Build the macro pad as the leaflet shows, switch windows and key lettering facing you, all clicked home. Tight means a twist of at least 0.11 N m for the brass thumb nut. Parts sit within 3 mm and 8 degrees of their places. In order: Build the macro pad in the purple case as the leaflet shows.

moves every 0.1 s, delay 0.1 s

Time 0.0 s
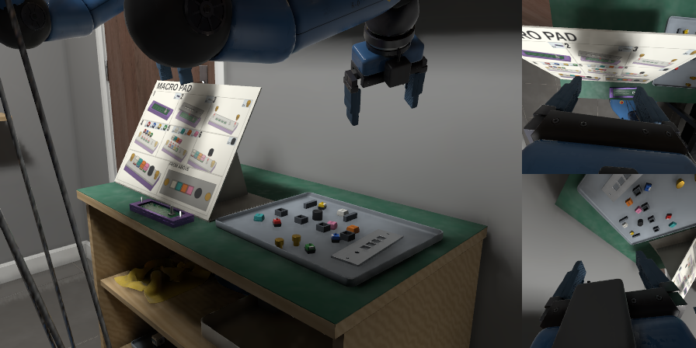C514 R550522440513581558404526486094e481490358 L452513510512598514558504419094e402484440

hold
B499501506
B498503520
B496505537
B493507551
B492509558
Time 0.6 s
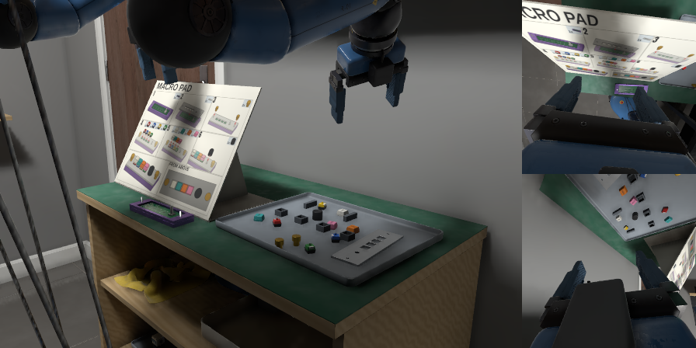C514 R540523453507581559406525476094e478490364 L435513512510598515566505425094e392484438

B493509558
B494507551
B495505537
B497502519
L504499499
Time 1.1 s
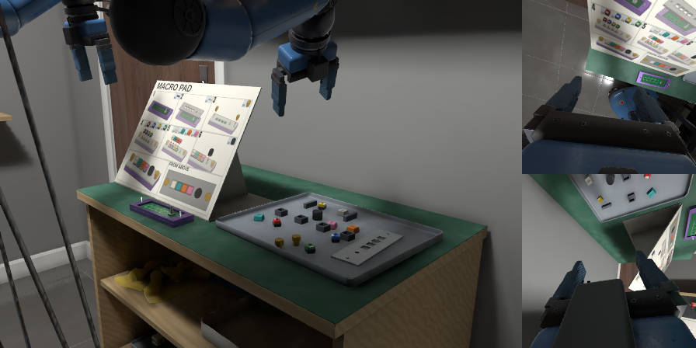C514 R518522471498581559411526462094e473490374 L405513513508598517577504437094e376484433

hold
hold
hold
hold
hold
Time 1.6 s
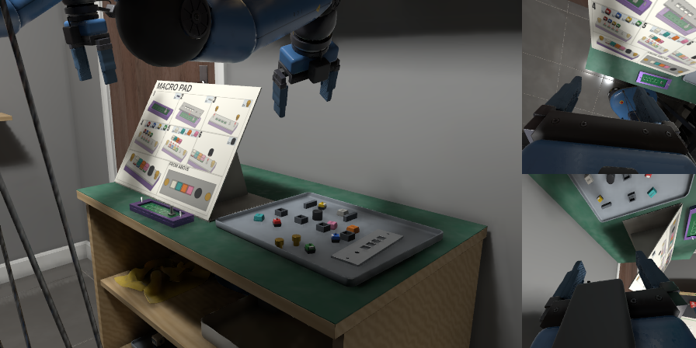C514 R519523471498581559411525462094e473490374 L406513513508598517577504437094e376484432

hold
hold
hold
R504501493499499497468 L494500497
R508502486496497493500 L483500494501499500500
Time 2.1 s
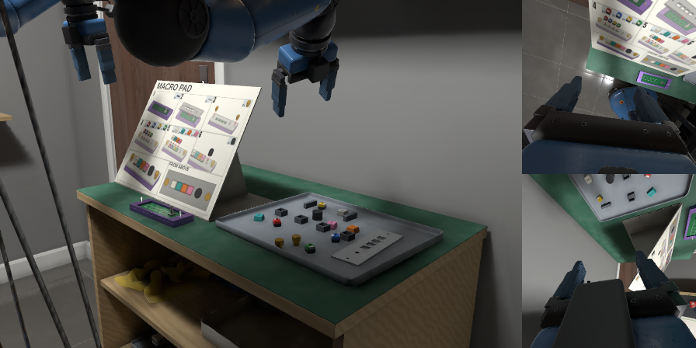C514 R520523470499581558412527461094e473490373 L405513512508598517577505437094e375484432

R511503481491491484500 L468499490506497501500
R514503478487483475500 L455499486510494501500
R516503474485474468500 L446499482513492501500
R518503471484467466500 L442498481515491502500
R518504469483461469500 L445498482515491502500
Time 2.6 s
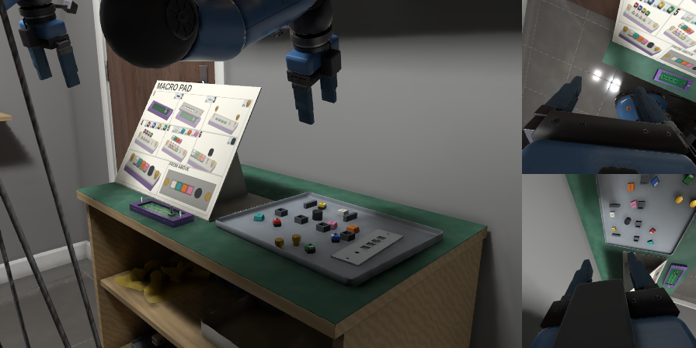C514 R528525457521588542453547425062e470490369 L380513504503593536584517448094e366490411

R518504469482456474500 L452499484512493501500
R518505470481455478500 L466500489507496501500
R517507471480456482500 L480500494503498501500
R514509471477456492500 L490500498
R511509471472457503500 L497500500500500500500
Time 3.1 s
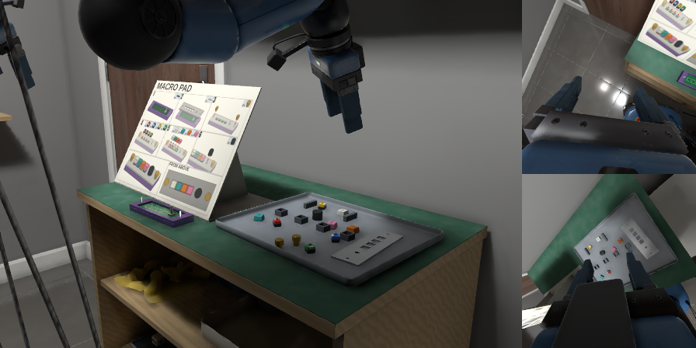C514 R537528440523593529542517411062e469491367 L363512499500588547587524457094e365491397

R509508473473466510500
R508507476477476512500
R507507480485486509500
R506507484493495505500
R503504490
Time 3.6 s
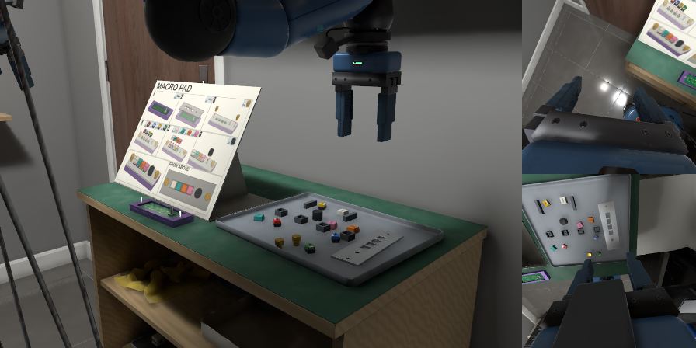C514 R541533428500600500573500432062e481489377 L364512499500588547587524456094e365491397

hold
R500500500500500500500
R500500501
hold
L500500500
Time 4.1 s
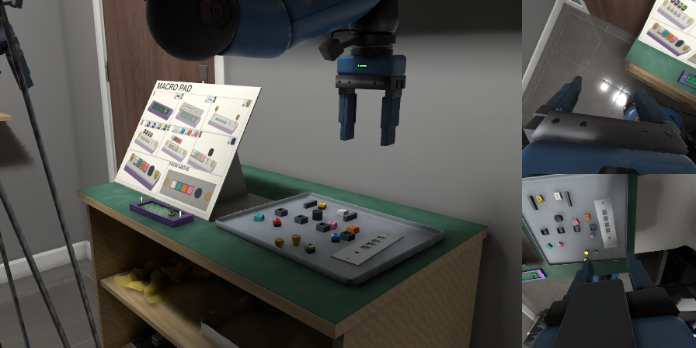C514 R542533427500600500573500432062e481489377 L364512499500588547587523456094e365491397

R500501500 L500501500
R500505500e501506501 L500505499e500506499
R499512500e501513501 L500512499e500513500
R499518500e500519500 L500518500e500519500
R500523500e500521500 L500523501e500520499
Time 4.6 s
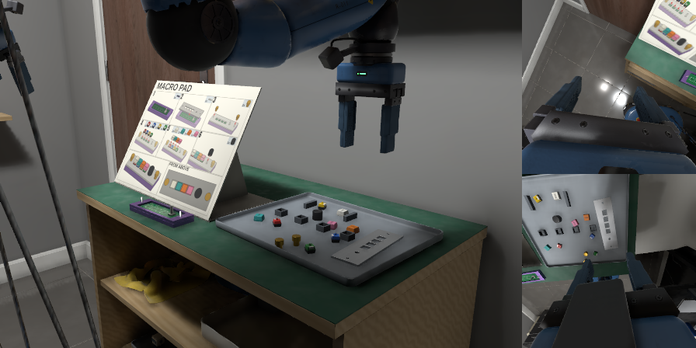C514 R541538427500600500573500432062e481494377 L364518499500588547587523456094e365496397

R501526500e500521500 L500526501e500521498
R500524500e500521500 L500523500e500520498
R500520500e500520500 L500520499e500520499
R500519499e500520500 L499519499e500520500
R500519499e500520500 L499520500e500520500
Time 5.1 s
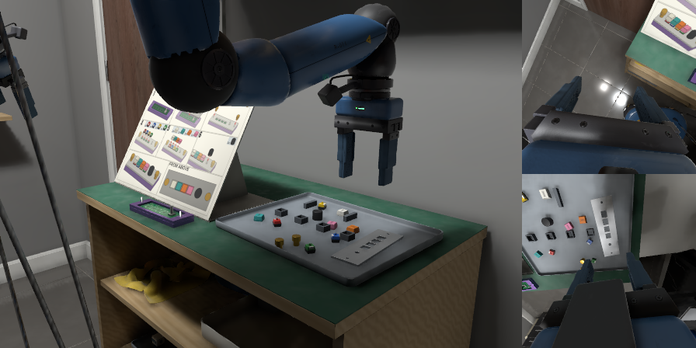C514 R542551427500600500573500432062e481505377 L364530499500588547587524456094e365507397

R500519500e500520500 L500520500e500520500
R500520500e500520501 L501520500e500520500
R500520500e500520501 L500520500e500520500
R500519500e500520501 L500519500e500520500
R500518500e500520501 L500519500e500520500
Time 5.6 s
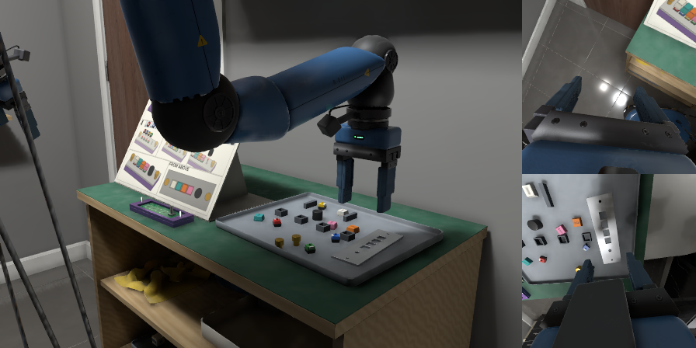C514 R542562427500600500573500432062e481516377 L364542499500588547587524456094e365518397

R499517500e501520501 L500517500e500520500
R499514500e501520501 L500513500e500520502
R500507500e501513501 L500507500e500513502
hold
hold
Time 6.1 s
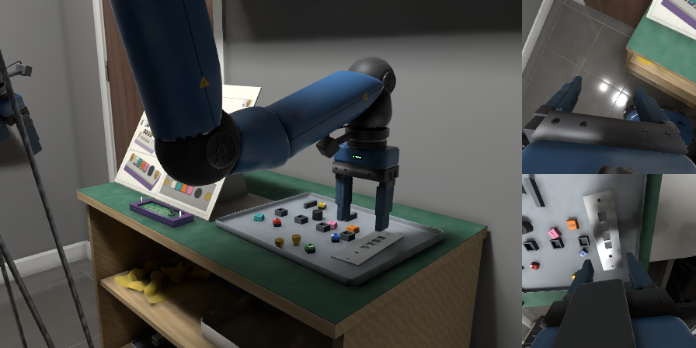C514 R542568427500600500573500432062e481524377 L364547499500588547587524456094e365526397

hold
hold
hold
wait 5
R500504500500500500504
R501509500
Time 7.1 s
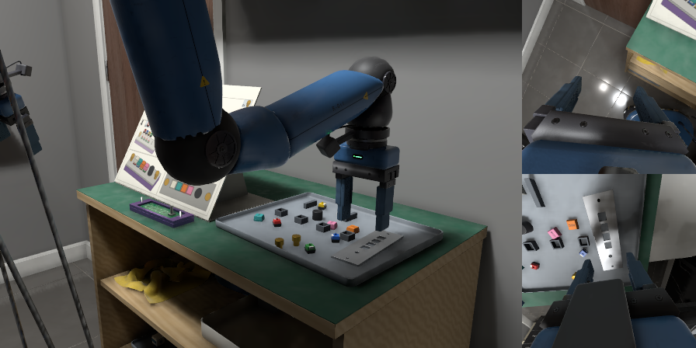C514 R542568427500600500573500432062e481524377 L364547499500588547587524456094e365526397

R501516500
R501521499
R500521499
R500517500
R500512500
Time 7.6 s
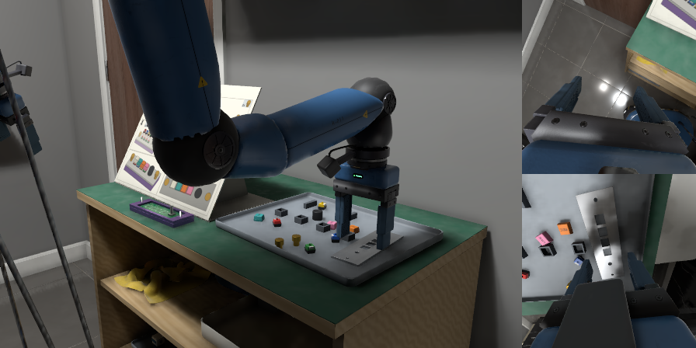C514 R542578427500600500573500432066e480524376 L364547499500588547587524456094e365526397

R500507500
R500504500
hold
hold
R500499500500500500460
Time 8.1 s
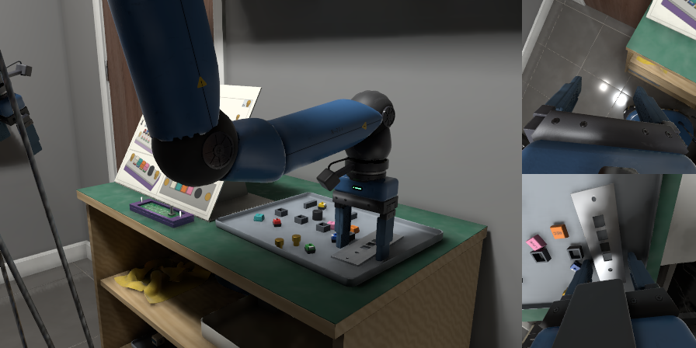C514 R542581427500600500573500432066e480524376 L364547499500588547587524456094e365526397

R500499500500500500460
R500500500500500500460
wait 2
R500499500500500500460
R500499500500500500490
R500500500500500500490
R500500500500500500490
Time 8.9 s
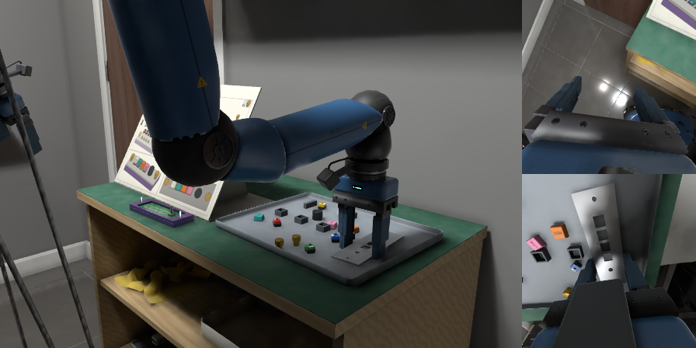C514 R542581427500600500573500432052e480524376 L364547499500588547587524456094e365526397

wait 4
R500492500
R500483500
R499469501502499497500
R498456502504497494500
R490451505508491490500
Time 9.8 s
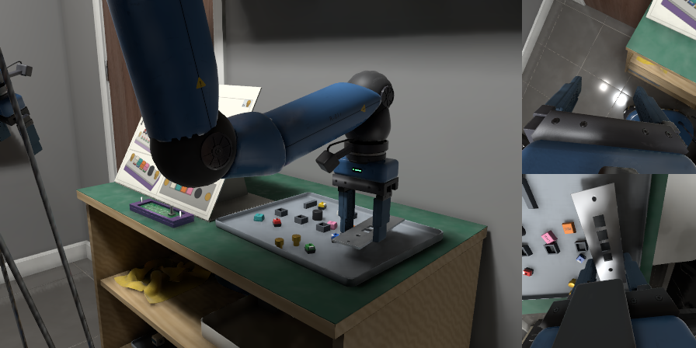C514 R542568428505600503575499433052e479524375 L364547499500588547587524456094e365526397

R481453509512486486500
R469462514514481483500
R458473518514478483500
R448485519511475486500
R441494520507474491500
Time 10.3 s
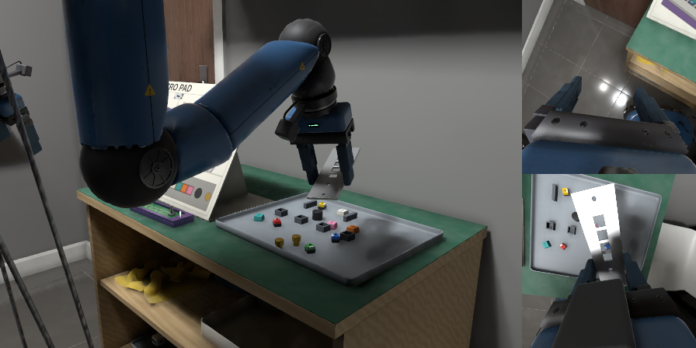C514 R523550436526591531592487463052e462525359 L364547499500588547587524457094e365526397

R438498520503473495500
R438500519501473497500
R437501519499473499500
R436501519499473499500
R436501518499473499500
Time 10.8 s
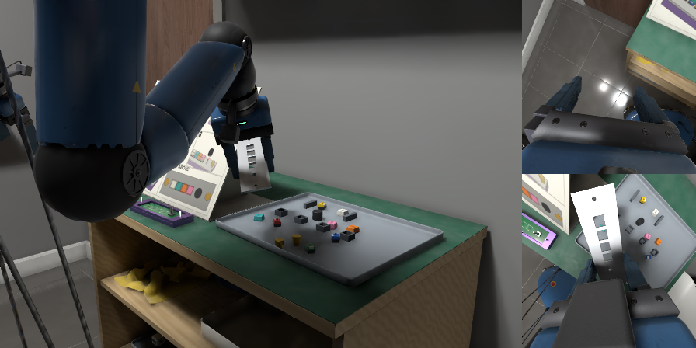C514 R489549446513590543597481511052e462524349 L364547499500588547587524456094e365526397

R436501517497473499500
R437503516489473499500
R437506514482473499500
R439513512477475498500
R444520510476478497500
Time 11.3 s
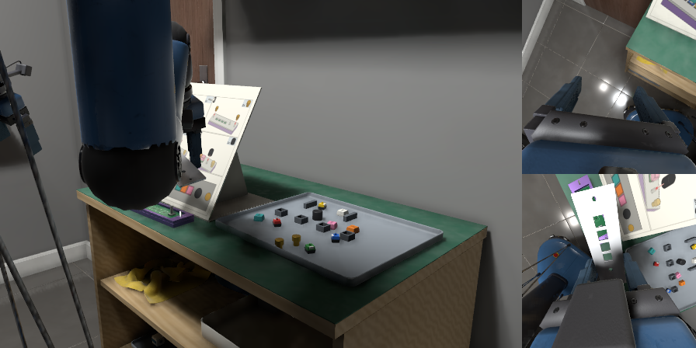C514 R455552454498597522579488560052e466526368 L364547499500588547587524457094e365526397

R454528508480484497500
R465532506486491498500
R478527504493496499500
R489517502498499500500
R496509500
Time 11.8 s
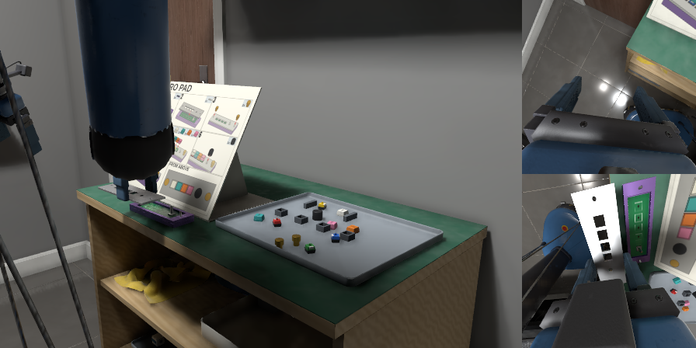C514 R439566457500600500568500573052e461524382 L364547499500588547587523456094e365526397

hold
hold
hold
hold
hold
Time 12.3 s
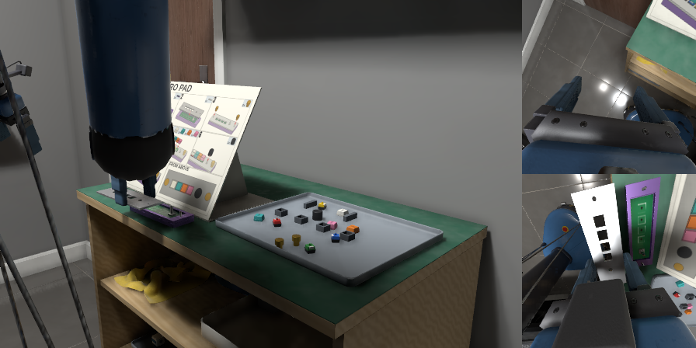C514 R438567457500600500568500573052e461524382 L364547499500588547587523456094e365526397

hold
R503500504
R506500508
R512501514
R518502519
R520502521500501500500
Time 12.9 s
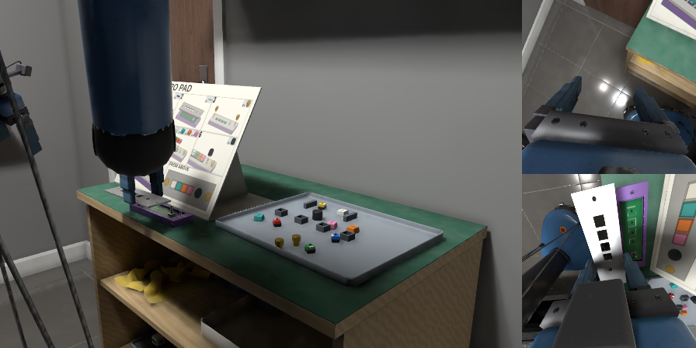C514 R444568463500600500568500573052e461523387 L364547499500588547587523456094e365526397

R519503521
R515507516
R509510510
R504512505
R501512501
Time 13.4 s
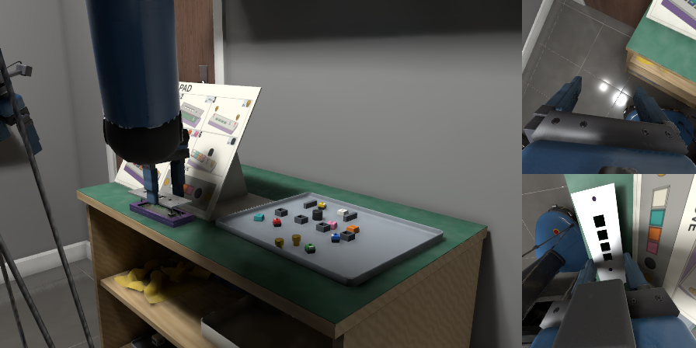C514 R450572471500600500569500572052e462521392 L364547499500588547587523456094e365526397

R500511500
R500509500
R500507500
R500505499
R500503500
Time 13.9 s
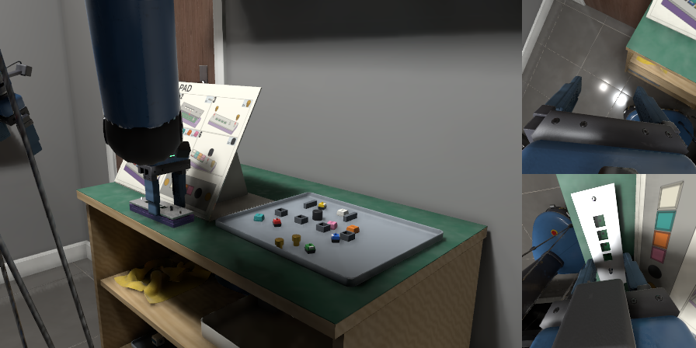C514 R450577471500600500569500572052e462521392 L364547499500588547587523456094e365526397

hold
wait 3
R500500500500500500510
hold
hold
hold
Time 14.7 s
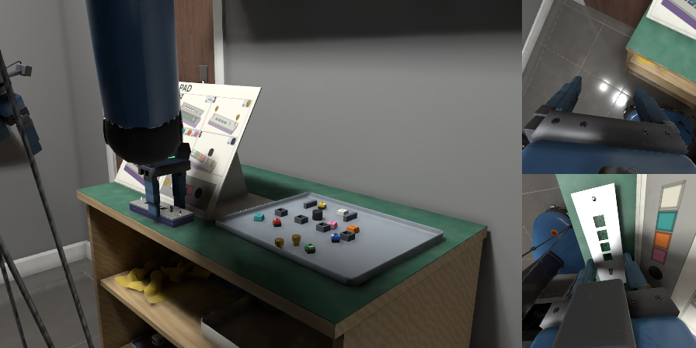C514 R450577471500600500569500572053e462521392 L364547499500588547587523456094e365526397

hold
hold
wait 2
R500493500
R501485500501500500464
R503475499505500500500
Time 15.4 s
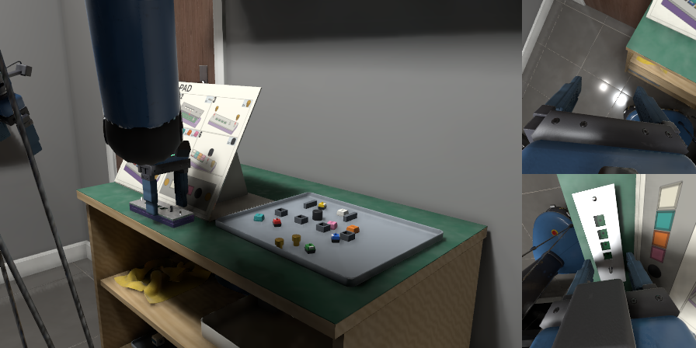C514 R451574471500600501569500572062e462521392 L364547499500588547587523456094e365526397

R507469497510498501500
R517469495518495501500
R527474491525493500500
R538481485527491496500
R547487480524489492500
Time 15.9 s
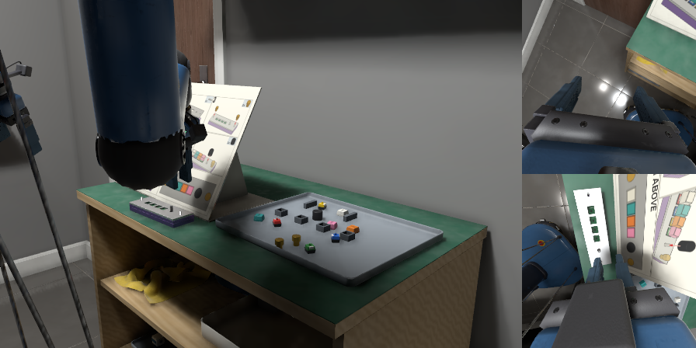C514 R462560467499594535561473574026e466526369 L364547499500588547587523456094e365526397

R552493475514488488500
R554498472503489485500
R555501470496489485500
R555502469491489486500
R554506466480488493500
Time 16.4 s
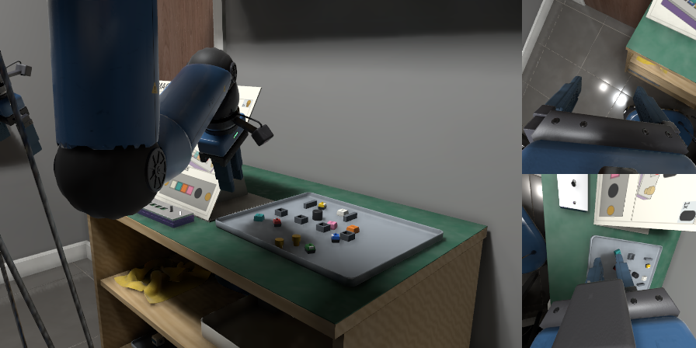C514 R491558451511590542535457583026e463525353 L364547499500588547587523456094e365526397

R552508464470487500500
R546511467470490505500
R538513472476494507500
R526512481486497505500
R515510489
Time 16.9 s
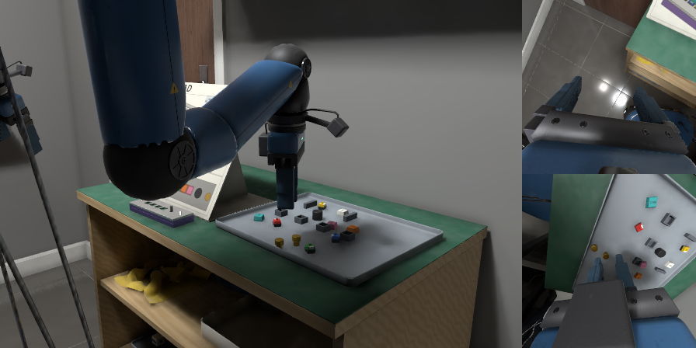C514 R513564436500600502521498598026e470525370 L364548499500588547587523456094e365526397

R507506494
hold
hold
hold
hold
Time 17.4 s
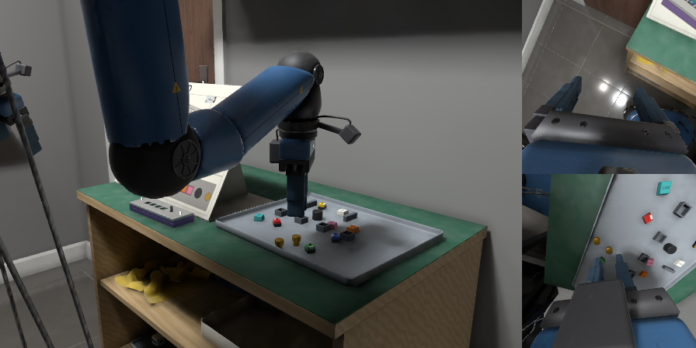C514 R515566434500600501521499598026e470525370 L364547499500588547587523456094e365526397

hold
hold
R499503500
R500508500
R500516500
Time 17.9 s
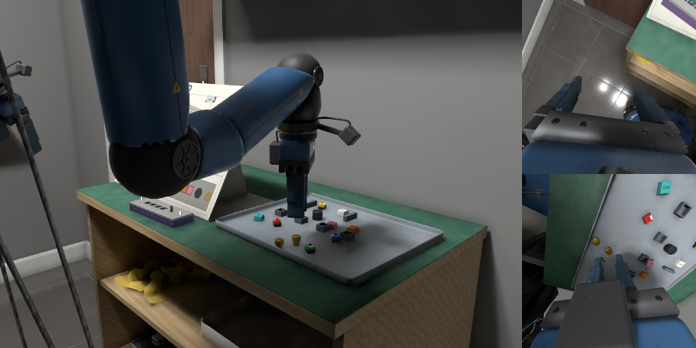C514 R515567435501600500521499598026e470525370 L364547499500588547587523456094e365526397

R500521500
R500521500499500501500
R500517500
R500512500
R500508500
